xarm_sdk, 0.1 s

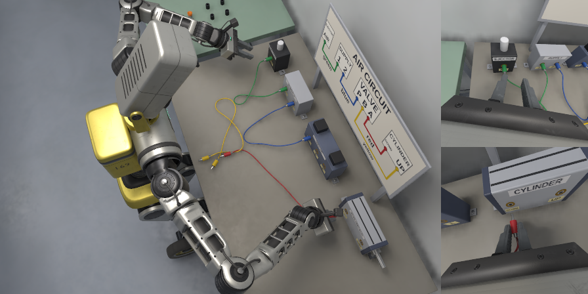R 511 -417 58, 63 -2 -78, -3 -100 0, 14. L 487 255 139, 75 -27 -60, -33 -94 0, 30. Base. Camera 102 -599 1364, 11 39 -91, 94 -35 -4
right.set_servo_cartesian([511.5, -416.6, 58.4, -179.9, -39.0, -1.7])
right.set_gripper_position(105)
left.set_servo_cartesian([487.1, 255.0, 138.5, 179.8, -53.2, -19.4])
left.set_gripper_position(229)
base.move(0.0, 0.0, 0.0)

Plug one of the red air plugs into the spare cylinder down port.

right.set_servo_cartesian([523.1, -416.2, 56.4, -179.9, -39.1, -1.7])
right.set_gripper_position(0)
left.set_servo_cartesian([486.9, 254.9, 138.6, 179.8, -53.2, -19.4])
